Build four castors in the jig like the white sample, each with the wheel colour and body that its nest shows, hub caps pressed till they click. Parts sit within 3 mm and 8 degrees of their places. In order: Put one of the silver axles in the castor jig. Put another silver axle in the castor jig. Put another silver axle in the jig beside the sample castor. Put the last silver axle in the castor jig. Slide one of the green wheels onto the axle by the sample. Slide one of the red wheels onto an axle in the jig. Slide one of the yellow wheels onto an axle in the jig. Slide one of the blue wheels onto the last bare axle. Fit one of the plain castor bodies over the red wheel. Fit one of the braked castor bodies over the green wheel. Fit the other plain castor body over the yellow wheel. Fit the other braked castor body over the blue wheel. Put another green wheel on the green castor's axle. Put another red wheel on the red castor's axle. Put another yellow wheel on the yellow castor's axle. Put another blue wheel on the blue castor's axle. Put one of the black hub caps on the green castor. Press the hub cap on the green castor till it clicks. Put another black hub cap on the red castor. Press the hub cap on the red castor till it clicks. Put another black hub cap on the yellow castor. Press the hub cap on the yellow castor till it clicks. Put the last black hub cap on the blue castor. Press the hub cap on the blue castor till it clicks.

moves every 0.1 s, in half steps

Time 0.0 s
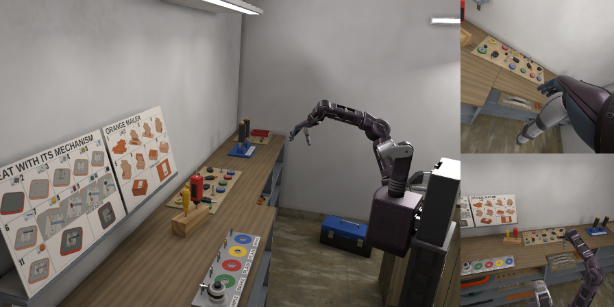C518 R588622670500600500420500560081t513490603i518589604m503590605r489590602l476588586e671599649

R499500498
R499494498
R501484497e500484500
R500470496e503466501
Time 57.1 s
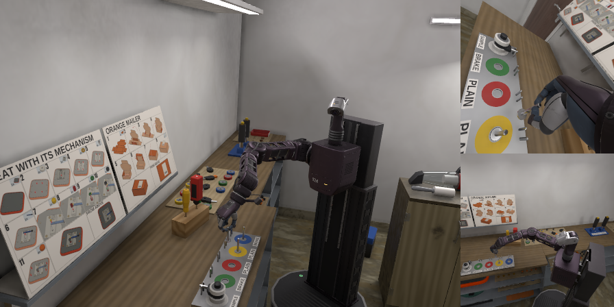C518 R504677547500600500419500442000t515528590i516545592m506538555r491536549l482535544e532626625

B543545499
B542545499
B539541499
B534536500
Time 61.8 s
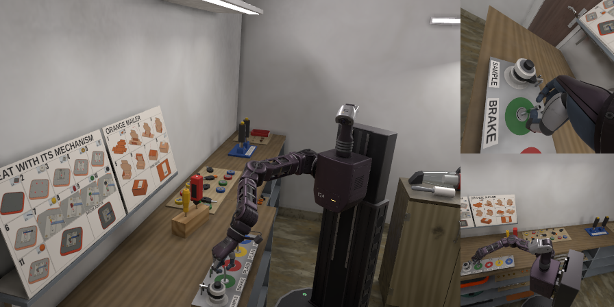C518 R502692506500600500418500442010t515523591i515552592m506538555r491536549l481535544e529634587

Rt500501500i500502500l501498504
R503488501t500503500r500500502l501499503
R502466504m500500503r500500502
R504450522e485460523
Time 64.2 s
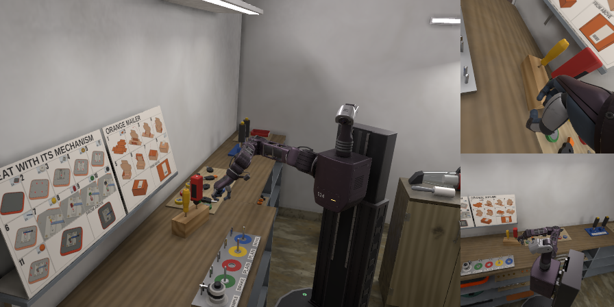C518 R497679615500600500406500465011t514523591i515556591m506537562r492533556l482533550e540636690

R458498605500512500500e563540547
R454498605501512502500e556540537
R451498604501512502500
R449498601502512499500
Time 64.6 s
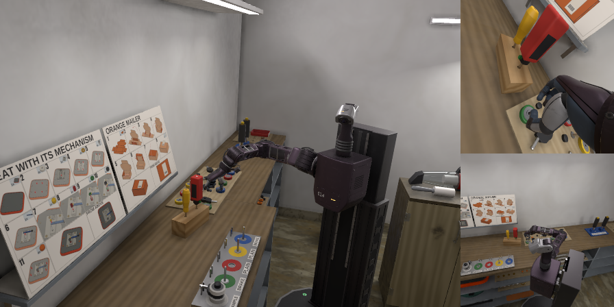C518 R486679640500600500403500475011t514523591i515556591m506537562r492533556l482533550e551643698

R448498597502512499500
R443498597501512502500
R441496598501512502500e503506501
R439496597503512501500e491500495
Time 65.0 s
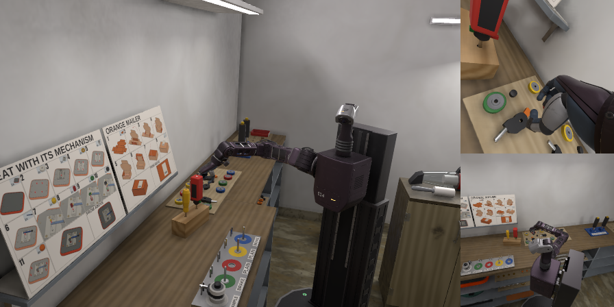C518 R474678661500600499401500483011t514523591i515556591m506537562r492533556l482533550e554644700

R437498594503510501500e482492491
R438498591501508502500e476486487
R439496588501506502500e466484481
R444502577501504502500
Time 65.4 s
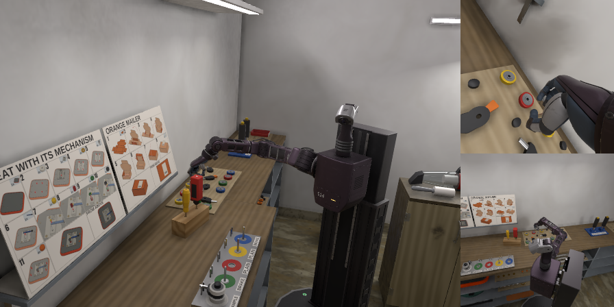C518 R461678680500600499401500489011t514523591i515556591m506537562r492533556l482533550e549642697

R451508564503504501500
R465514546
R479520526
R490520512501500502500
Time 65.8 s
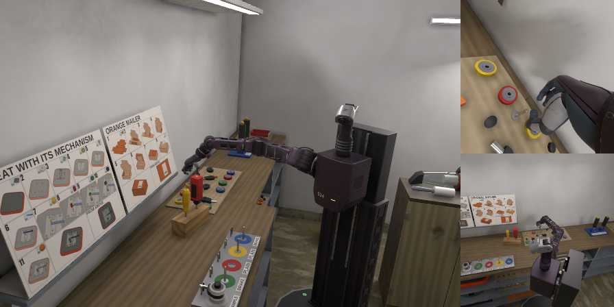C518 R454681691500600500400500490011t514523591i515556591m506537563r492533556l482533550e543639693

R497510504
hold
hold
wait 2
R502498495
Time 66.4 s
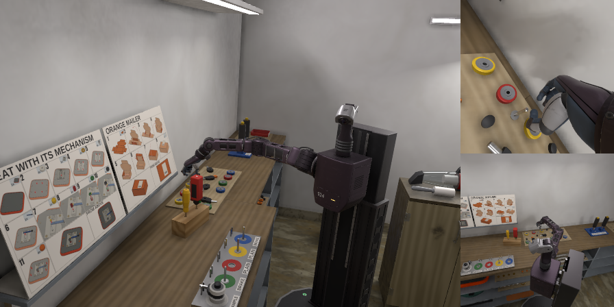C518 R453683692500600500400500490011t514523591i515556591m506537562r492533556l482533550e543639693

hold
R502498495
hold
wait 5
R502502499
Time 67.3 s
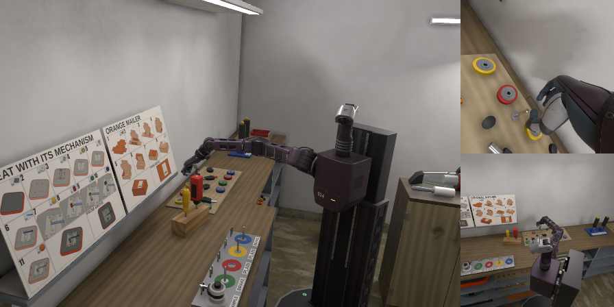C518 R453683691500600500400500490011t514523591i515556591m506537562r492533556l482533550e543638693

R500506500
R500518500
R502528499
R504532498
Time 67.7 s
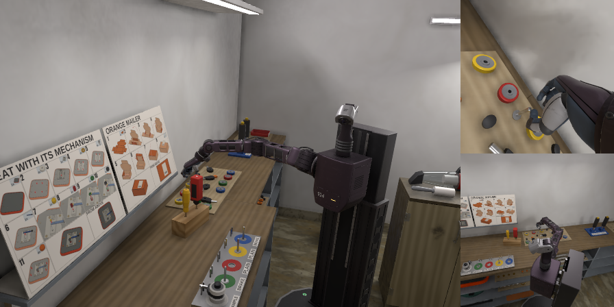C518 R453686692500600500400500490011t514523591i515556591m506537562r492533556l482533550e542638692

R504532498
R502524499
R502516499t500504500i500495500
R501508497
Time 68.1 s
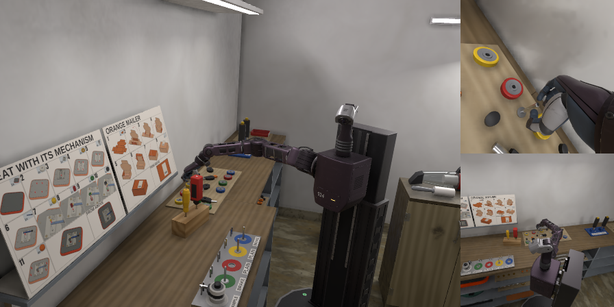C518 R453692692500600500400500490010t514524591i515556591m506537563r492533556l482533550e542639692

R503504496
Rt500502499i500495500
Ri500495500
Rt500502500i501495500
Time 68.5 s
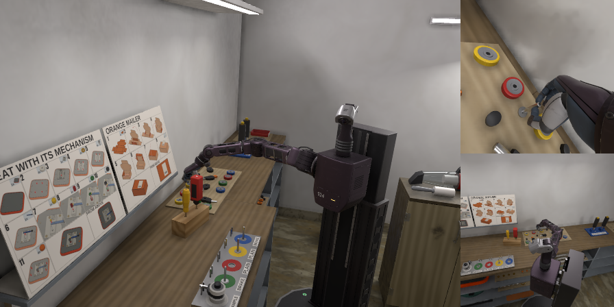C518 R453693692500600500400500490003t514528590i515549592m506537562r492533556l482533550e542639692

Rt500497500i501495500
Ri501495500
Rt500500499i500499500
Rt500505499i500498498m500500498r500501498l500500499
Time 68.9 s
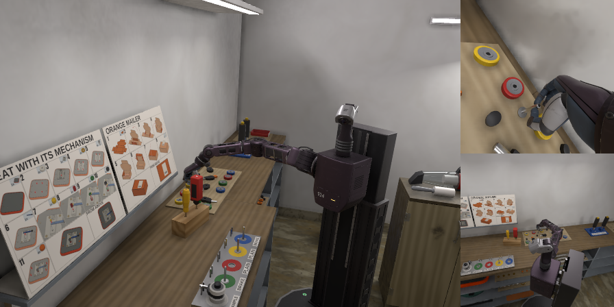C518 R453693692500600500400500490003t514525590i516544592m506537562r492533556l482533550e542639692

Rm500500497r500500497l501500498
Rt501505499i501496498
R503488496m500500497r500500498l501500498
R505466493t501504499m500500497r500500498l500500498
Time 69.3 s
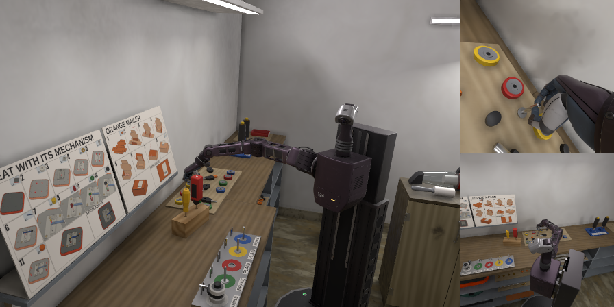C518 R453693692500600500400500490000t514528590i516545591m506537560r492533553l482533548e542639692

R519452480r500500498
R537448457i500496498m500500497r500500498l500500498
R556456437500498500500
R568470422
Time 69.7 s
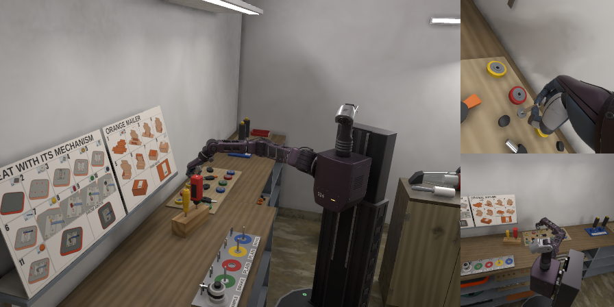C518 R459683684500600500401500490000t515528591i516545592m506537556r492533551l482533545e549641697

R574484414499496498500t500505498m500501498r500501498l500501499e543522523
R574490410499494498500e535524516
R575492407499494498500
R571492405499492498500
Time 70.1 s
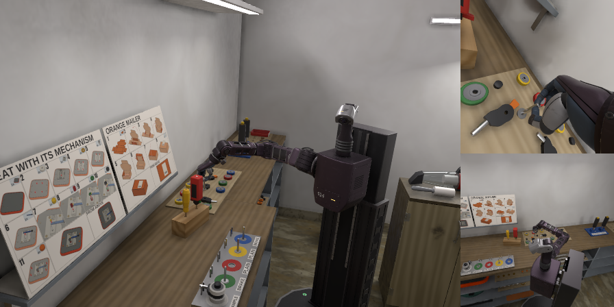C518 R474680666499600501401499487000t514529590i516545592m506538554r492534549l482534545e557645701

R568494404499490498500
R568494402499490498500
R565494401499488498500
R561492398499486498500
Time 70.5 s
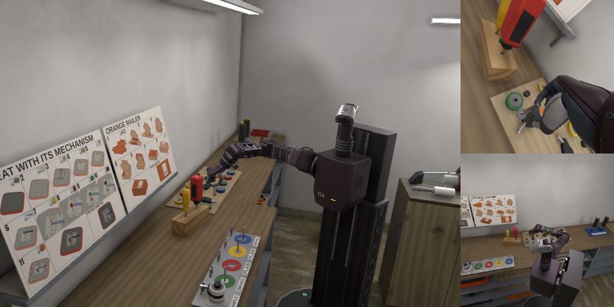C518 R488678647499600501402499480000t514529590i516545592m506538554r492534549l482534544e557644701

R556492397498484496500e463470483
R552492394498482496500
R548494394499480498500
R543492392500478500500
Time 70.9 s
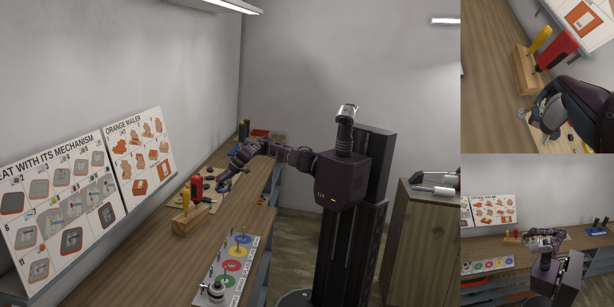C518 R499676626500600500405500469000t514529590i516545592m506538554r492534549l482534544e547638696

R540492391499480498500
R535492389499484498500
R529492387500490500500
R525492387e425460403
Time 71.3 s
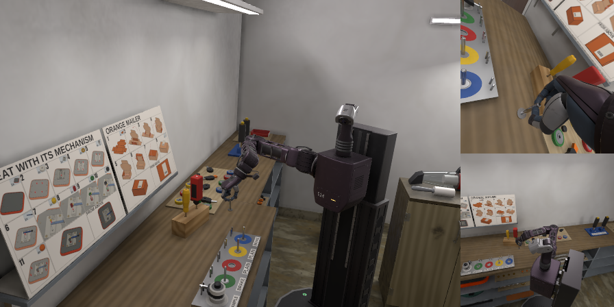C518 R505675606500600500409500458000t514529590i516545592m506538554r492534549l482534544e531632681

R521490385499502498500e432448389
R517488385499508498500e443434376
R512490385500510500500e459426367
R509490386498510501500e478418366
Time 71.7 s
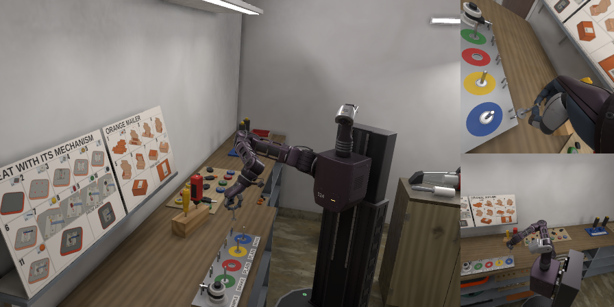C518 R509673580501600500408501462000t514529590i516545592m506538554r492534549l482534544e519619655

R507492387498510501500e494424367
R504492386500510500500e507436365
R501494386500508500500e518450369
R499498385499506503500e520474378
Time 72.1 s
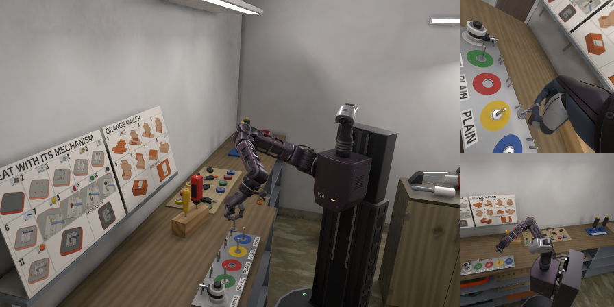C518 R510672556501600501405501469000t514529590i516545592m506538554r492534549l482534544e520605627

R497504390499504503500e519500390
R498514396498504501500e519518399
R499526411
R499540434500502500500
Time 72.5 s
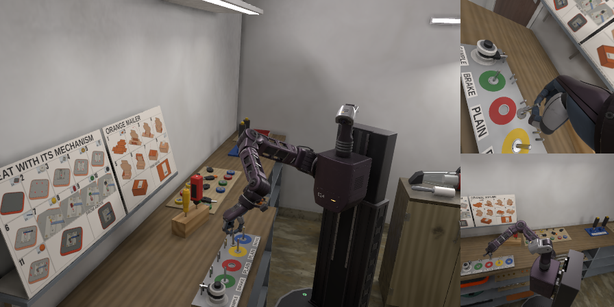C518 R509675535500600500404500472000t514529590i516545592m506538554r492534549l482534544e524607606

R500544460500502500500
R503542483498502501500
R503528496
R503514501
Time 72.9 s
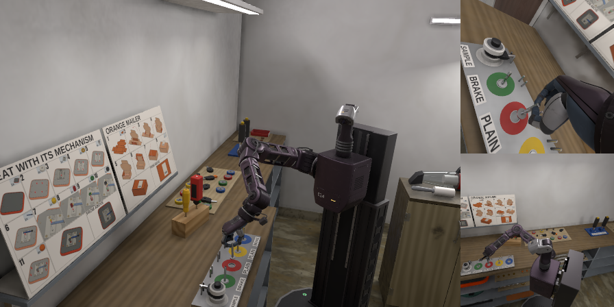C518 R509683529500600500404500473000t514529590i516545592m506538554r492534549l482534544e525614599

hold
hold
hold
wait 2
R502498504
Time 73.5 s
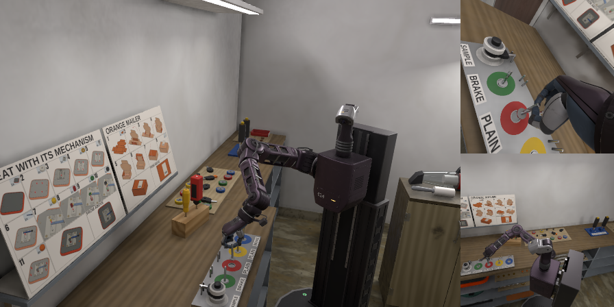C518 R509684529500600500404500473000t514529590i516545592m506538554r492534549l482534544e525614599

hold
hold
hold
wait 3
R502504499
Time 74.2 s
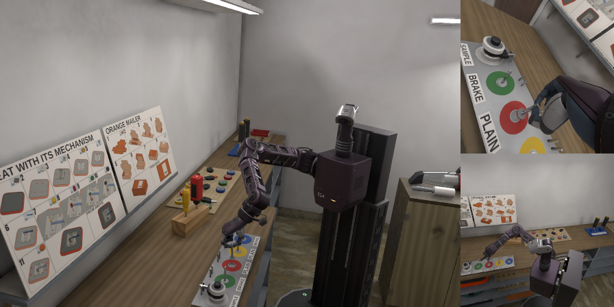C518 R508683530500600500404500473000t514529590i516545592m506538554r492534549l482534544e525614600

R502510499
R502518499
R502522499
R502522499
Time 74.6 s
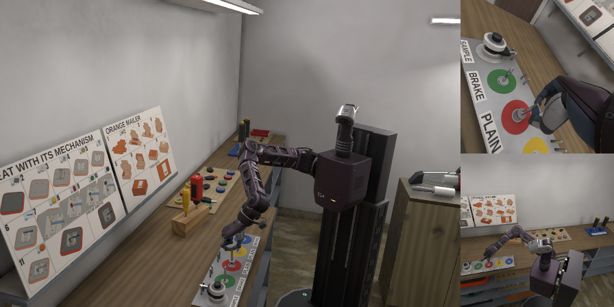C518 R508687530500600500404500473000t514529590i516545592m506538554r492534549l482534544e524616599

R503518501
R503514501
R503510501
R502506499e504496494
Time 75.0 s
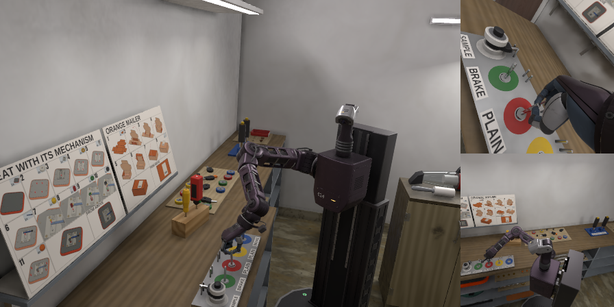C518 R508690530500600500404500473000t514529590i516545592m506538554r492534549l482534544e524618598

R504504498e504496494
hold
hold
R503500501
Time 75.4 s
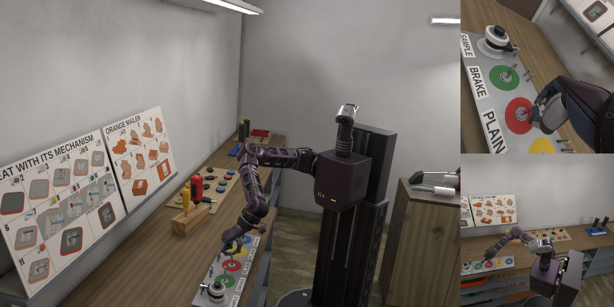C518 R508691530500600500404500473000t514529590i516545592m506538554r492534549l482534544e525618598

hold
hold
Rt500502499i500498499
Rt500500501i500499500
Rt500498500i500502500
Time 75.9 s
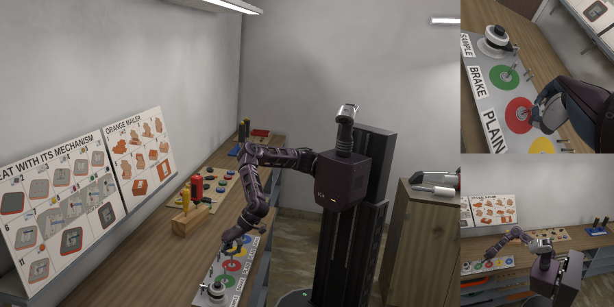C518 R508691530500600500404500473001t514528591i516545592m506538554r492534549l482534544e525618598

Rt500496500i499504500
Rt500492500i499511499m500500502r500500502l500500501
Rt500492501i499510499m500499504r500499504
Rt500496500i499507500m500499506
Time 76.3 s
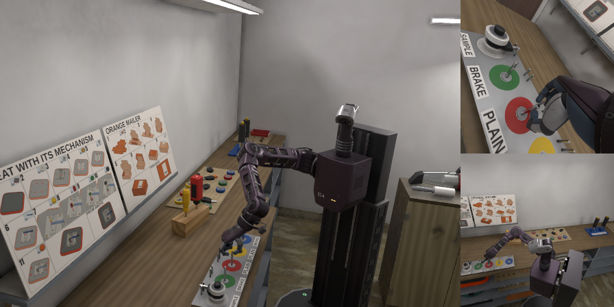C518 R508691530500600500404500473009t514523591i515552592m506538555r492534550l482534545e525618598

Rt501501499m500499506r500499503l501498503
R502494499t501503499
R502486499r500500502
R503476501t500501500l500500502
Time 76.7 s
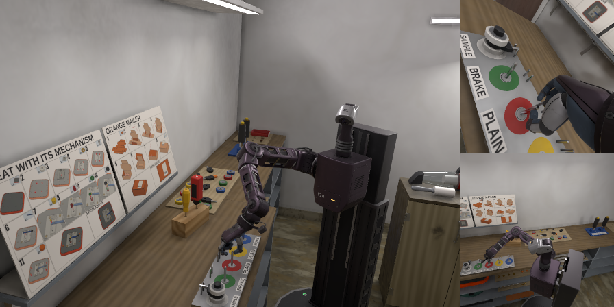C518 R508690530500600500404500473011t515522590i514556592m506537561r492533554l482532548e525617598

R503466501m499500501
R502458499r500501501
R502454499
R503464501l500500501
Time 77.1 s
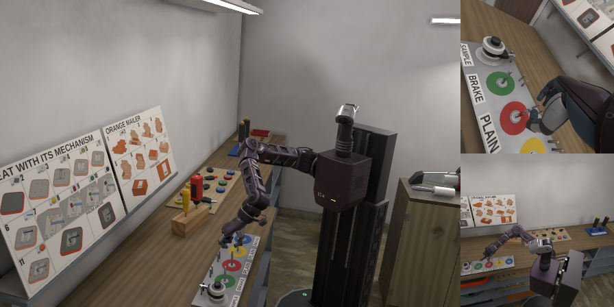C518 R508683530500600500404500473011t514523590i514556592m505536562r492534555l482532549e525613600

hold
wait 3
R504498498
hold
hold
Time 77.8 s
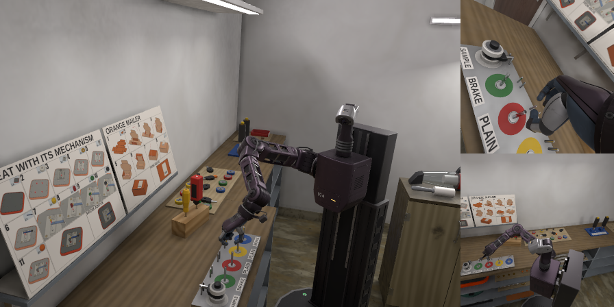C518 R508680530500600500404500473011t514523590i514556592m505536562r492534555l482532550e525612600

hold
Rt500499501i500501501
Rt500494507i499507508m500501510
Rt500483513i501519513m499510527
Rt501474513i504528511m499533540
Rt499473506i505524504m500550532
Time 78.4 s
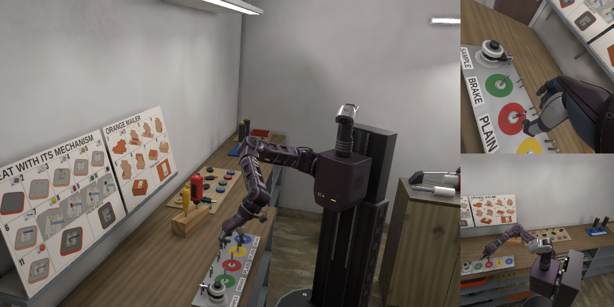C518 R508680530500600500404500473052t515503605i516581606m504553597r492534555l482532550e525612600

Rt498482500i505511500m501540516
Ri503504499m502524503
Rt499496499m501510500
hold
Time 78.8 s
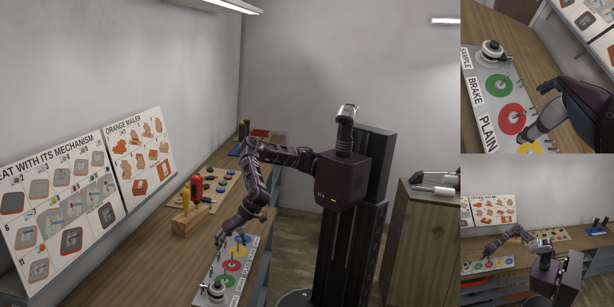C518 R508680530500600500404500473081t513490603i520588605m505588605r492534555l482532550e525612600

Rm500503500
hold
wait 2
R510500520t500510502i500488501m500488500
R517500543
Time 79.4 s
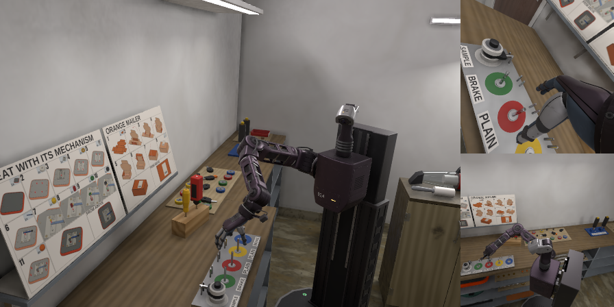C518 R509681532500600500404500473077t513493604i520582606m505584606r492534555l482532550e525612601

R523498569t500509501i500489500m500489500e486478554
R526498588t500505500i500497500e484476568
R528500602t500504500i500499500m500498500e484480580
R528500607502498499500t500501500i500499500e485486588
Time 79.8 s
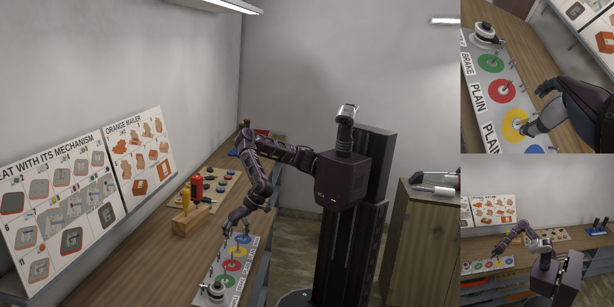C518 R513681548500600499404500473063t513500605i520576606m505577605r492534555l482532550e521608615

R525500608t500506501i500496500m500496500r500500499l500501499e487492596
R520500613503498501500t500503500i500501500m500499500r500499500l500501500e491498603
R513500612502498499500t500508500i500498500m500497499r500500498l500501499e497504611
R507500613502498499500t500499500i500502500m500501500r500500501l500500501e504512621
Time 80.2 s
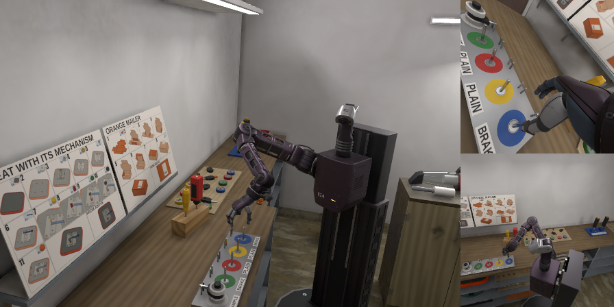C518 R517681574500600500404500471055t513506605i520574606m505574605r492534554l482533549e519607636

R496500614502498499500e513524634
R489500613503498501500r500500501e523538642
R480502608503496501500m500501500e537564647
R471502604e552598655
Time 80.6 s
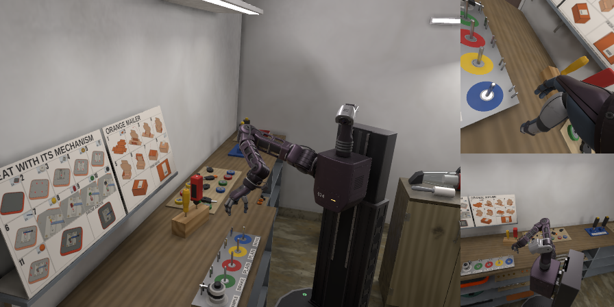C518 R514681597500600500405500469060t513503605i520576606m505575605r492534555l482533550e524616665

R460502600500498500500e568616638
R450502598500498500500
R442500595
R436502592503498501500
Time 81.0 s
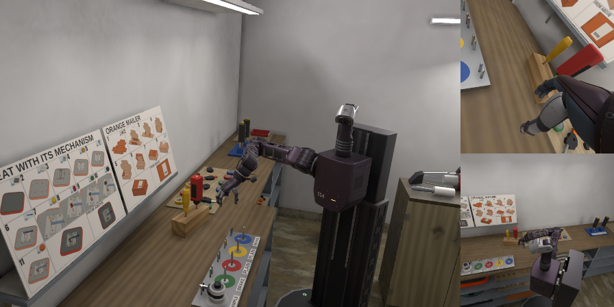C518 R503681617500600499405500468060t513503605i520576606m505576605r492534555l482533550e539637690

R430502588503496501500e559530547
R427502583e542508531
R427506578
R430510570501498502500
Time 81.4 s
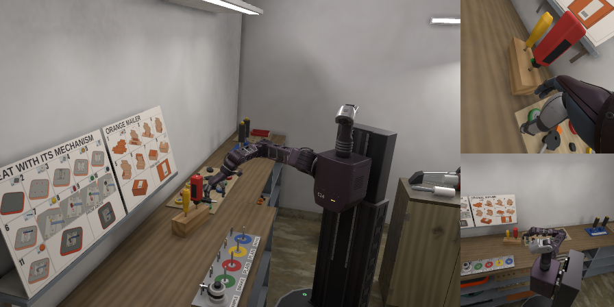C518 R488682634500600500406500466060t513503605i520576606m505576605r492534555l482533550e549642697

R440518559
R455524545
R473530527
R488530512
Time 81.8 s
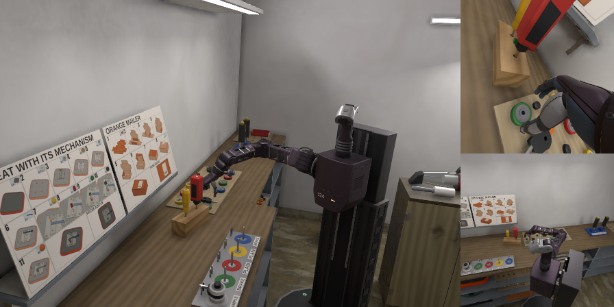C518 R479688643500600500406500465060t513503605i520576606m505576605r492534555l482533550e550642697

R496520502
hold
R501500497
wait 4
R499498498
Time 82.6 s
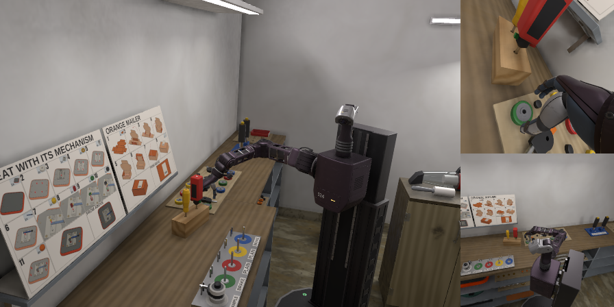C518 R479689643500600500406500465060t513503605i520576606m505576605r492534555l482533550e550642697

R498498496
hold
R501500497
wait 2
R502510499
